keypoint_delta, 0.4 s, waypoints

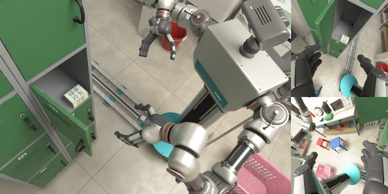R 179 712 587, -3 60 -80, -82 45 36, 120, tips 0 -70 145, 23 68 147, 0 68 147, -23 68 147. L 71 682 262, -63 65 42, 41 -17 90, 98, tips 0 58 145, 23 -57 146, 0 -57 146, -23 -57 146. Base. Camera 1108, 16 87 46, 98 -18 0

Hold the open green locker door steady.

R511450471457510486496528550t500500500i500500500m500500500r500500500 L471493489486518461508490519t500488500i500521500m500521500r500521500 B500499500
